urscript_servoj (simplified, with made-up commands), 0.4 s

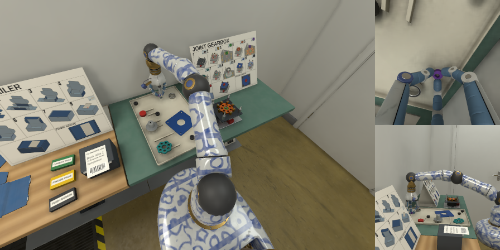R joints -157 -66 -123 47 -50 85 20, 683 -40 19, 0 0 -100, 100 -9 0, 18, tips 0 -17 147, 15 9 146, -15 9 146. Torso joints 447. Base. Camera 6 118 613, 54 -27 -80, -45 -89 0
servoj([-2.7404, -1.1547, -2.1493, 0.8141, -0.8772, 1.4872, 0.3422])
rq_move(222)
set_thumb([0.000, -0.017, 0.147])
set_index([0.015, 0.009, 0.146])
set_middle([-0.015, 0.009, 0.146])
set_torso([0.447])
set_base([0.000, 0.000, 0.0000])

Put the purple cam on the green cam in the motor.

servoj([-2.7409, -1.1508, -2.1471, 0.8105, -0.8759, 1.4930, 0.3408])
rq_move(249)
set_thumb([0.000, -0.015, 0.147])
set_index([0.012, 0.007, 0.145])
set_middle([-0.012, 0.007, 0.145])
